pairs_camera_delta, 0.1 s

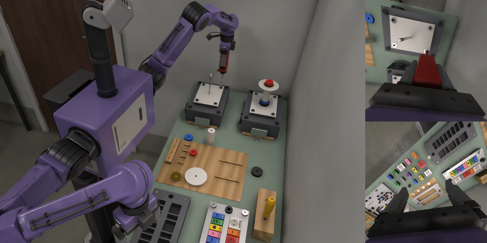R -110 279 768, -1 75 67, 68 -48 55, 94. L 215 -315 1583, -2 74 67, 28 -64 72, 46. Base. Camera 1092, 1 -75 -66

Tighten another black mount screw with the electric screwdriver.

R: position x=+1 y=-1 z=+0 rotation rx=+0.0 ry=+0.0 rz=+0.0 | L: position x=+0 y=+5 z=+4 rotation rx=-0.2 ry=-0.1 rz=+0.0 grip=-10 | base forward=+0 left=+0 turn_left=+0.0
